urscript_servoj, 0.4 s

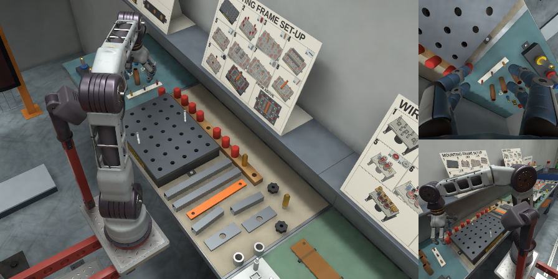R joints -50 3 95 1 74 -84, 618 368 158, 7 13 -99, -70 71 4, 68, tips 18 -39 147, 18 44 147, -18 44 147, -18 -44 147. Torso joints 178. Base. Camera 86 -825 1161, 40 55 -73, 81 -59 0
servoj([-0.8749, 0.0485, 1.6557, 0.0253, 1.2943, -1.4718])
rq_move(118)
set_thumb([0.018, -0.039, 0.147])
set_index([0.018, 0.044, 0.147])
set_middle([-0.018, 0.044, 0.147])
set_ring([-0.018, -0.044, 0.147])
set_torso([0.178])
set_base([0.000, 0.000, 0.0000])

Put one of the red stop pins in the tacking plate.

servoj([-0.7937, 0.0998, 1.6869, 0.0468, 1.1820, -1.7047])
rq_move(148)
set_thumb([0.018, -0.032, 0.147])
set_index([0.018, 0.037, 0.147])
set_middle([-0.018, 0.036, 0.147])
set_ring([-0.018, -0.037, 0.147])
